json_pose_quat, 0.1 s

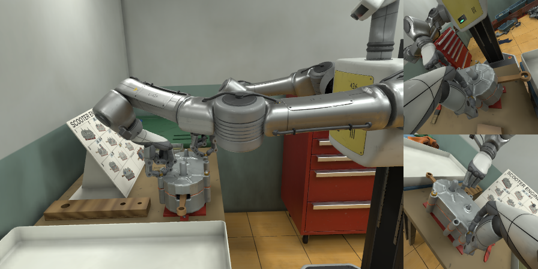R 556 -72 893, 0 0 -100, 95 32 0, 1, tips 17 37 122, 19 62 123, 7 48 71, -11 45 63. L 686 75 893, 0 0 -100, 86 51 0, 0, tips 18 -40 122, 19 -64 124, 7 -47 71, -11 -45 62. Base. Camera 546 822 1243, 2 -96 -30, -100 -1 -4
{"right": {"position": [0.556, -0.072, 0.893], "rotation": [0.001, -0.585, -0.811, 0.000], "gripper": 0.001, "thumb": [0.017, 0.037, 0.122], "index": [0.019, 0.062, 0.123], "middle": [0.007, 0.048, 0.071], "ring": [-0.011, 0.045, 0.063]}, "left": {"position": [0.686, 0.075, 0.893], "rotation": [0.000, 0.496, 0.868, 0.000], "gripper": 0.000, "thumb": [0.018, -0.040, 0.122], "index": [0.019, -0.064, 0.124], "middle": [0.007, -0.047, 0.071], "ring": [-0.011, -0.045, 0.062]}, "base": [0.000, 0.000, 0.000]}

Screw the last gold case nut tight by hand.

{"right": {"position": [0.554, -0.072, 0.894], "rotation": [0.000, -0.584, -0.812, 0.001], "gripper": 0.004, "thumb": [0.017, 0.035, 0.122], "index": [0.019, 0.065, 0.123]}, "left": {"position": [0.684, 0.074, 0.894], "rotation": [-0.004, 0.500, 0.866, 0.001], "gripper": 0.001, "thumb": [0.018, -0.038, 0.122], "index": [0.019, -0.066, 0.123], "ring": [-0.011, -0.045, 0.063]}}
